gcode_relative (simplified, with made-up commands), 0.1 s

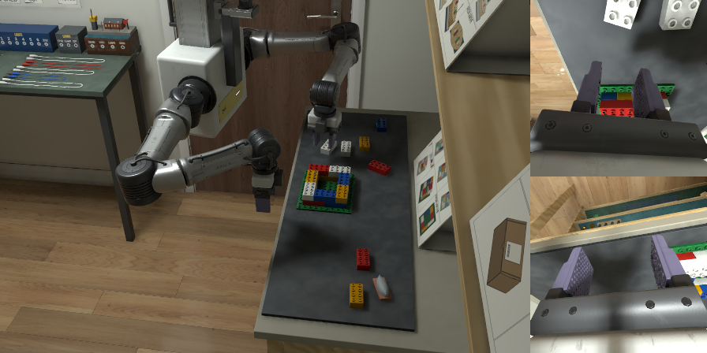R 360 -422 105, 0 0 -100, -16 99 0, 70. L 428 -58 84, 0 0 -100, 100 -5 0, 38. Base. Camera 829 -1657 1119, -29 76 -58, 94 33 -3

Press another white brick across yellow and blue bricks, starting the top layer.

T2 G91 G1 X-0.3 Y19.8 Z-4.7 A-0.1 B-0.1 C-1.5 S38.4
